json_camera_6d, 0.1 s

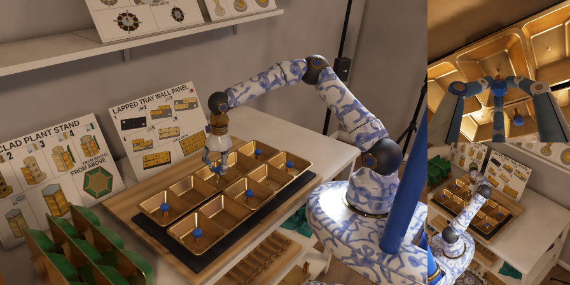R 16 93 1238, -1 87 50, 99 6 -8, 24, tips 0 -18 147, 17 10 146, -19 11 146. Base. Camera 810, 1 -87 -50
{"arm": {"position": [0.016, 0.093, 1.238], "rotation": [0.100, -0.498, 0.861, 0.995, 0.057, -0.082], "gripper": 0.024, "thumb": [0.000, -0.018, 0.147], "index": [0.017, 0.010, 0.146], "middle": [-0.019, 0.011, 0.146]}, "base": [0.000, 0.000, 0.000]}

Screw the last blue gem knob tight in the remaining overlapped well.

{"arm": {"position": [0.016, 0.093, 1.239], "rotation": [0.102, -0.497, 0.862, 0.995, 0.059, -0.084], "gripper": 0.009, "thumb": [0.000, -0.008, 0.143], "index": [0.006, 0.004, 0.140], "middle": [-0.007, 0.002, 0.140]}, "base": [0.000, 0.000, 0.000]}
